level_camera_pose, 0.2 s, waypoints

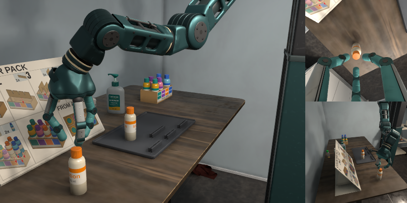R -171 253 607, 0 100 0, 100 0 -4, 38, tips 0 -27 153, 23 14 153, -24 14 152. Base. Camera 398, 0 27 96, 100 -1 0
R457563402500600500600500496038t500500500i500500500m500500500 B500500500

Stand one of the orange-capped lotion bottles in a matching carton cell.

R457568402500600500600500496038t500501500i499499500m501499500
